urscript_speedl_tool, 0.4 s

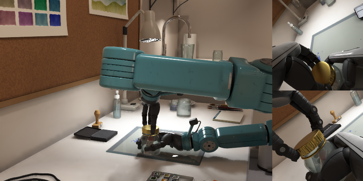R 29 387 1042, -86 20 -48, -49 0 87, 34, tips 15 21 123, 20 72 124, 4 68 124. L 53 325 1055, -1 100 0, 17 0 -99, 51, tips 15 -14 125, 21 -81 125, 4 -79 126. Camera 424, 0 18 98, 100 -1 0

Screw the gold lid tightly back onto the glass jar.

speedl(in_tool([0.000, 0.000, 0.000, 0.00, 0.00, 0.00]), a=5) # right
rq_move(205) # right
set_thumb([0.000, 0.000, 0.000]) # right
set_index([0.000, 0.000, 0.000]) # right
set_middle([0.000, 0.000, 0.000]) # right
speedl(in_tool([0.000, 0.002, -0.002, -0.01, -0.02, 1.41]), a=5) # left
rq_move(160) # left
set_thumb([0.000, 0.000, 0.000]) # left
set_index([0.000, 0.000, 0.000]) # left
set_middle([0.000, 0.000, 0.000]) # left
